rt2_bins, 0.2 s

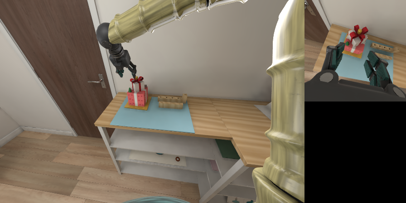R 744 50 328, 56 -16 -81, -28 -96 0, 67. Camera 137 -12 543, 81 -11 -58, -13 -99 0

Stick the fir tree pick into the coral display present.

0 125 127 126 126 125 132 103
